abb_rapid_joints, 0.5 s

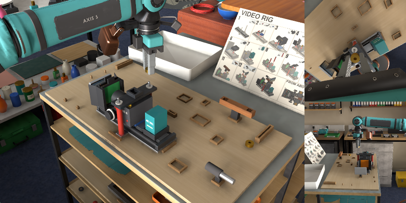R joints 24 -2 88 0 94 -165, 587 -230 211, 0 0 -100, -62 -78 0, 25. Base. Camera -151 -637 665, 73 39 -57, 47 -88 -1
MoveAbsJ [23.6,-1.7,87.9,-0.1,93.7,-165.4], vmax, fine, tool0;
g_MoveTo 24.6;
Set_base [0.0,0.0,0.0];

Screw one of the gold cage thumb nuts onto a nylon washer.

MoveAbsJ [23.3,-1.8,89.4,-0.1,92.4,-166.6], vmax, fine, tool0;
g_MoveTo 0.7;
